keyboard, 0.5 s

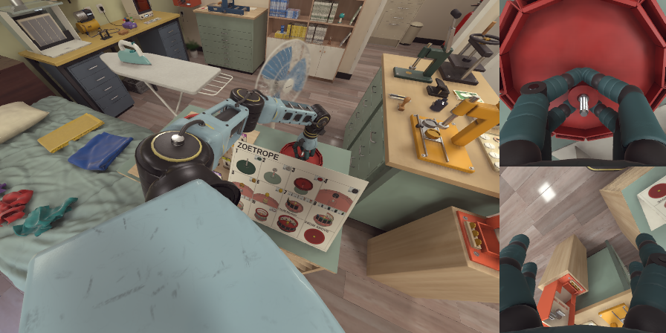R 423 266 -68, 0 100 0, -52 0 85, 112, tips 19 -66 131, 19 66 131, -19 66 131, -19 -66 131. L 242 604 499, -2 100 -1, 50 0 -87, 0, tips 19 3 129, 19 -4 130, -19 -9 129, -19 9 130. Base. Head 59 54. Camera 670, 0 81 59, 100 0 0

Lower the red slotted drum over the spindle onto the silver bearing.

L> z35 thumb 0 27 6 index 0 -35 9 middle 0 -28 9 ring 0 31 9
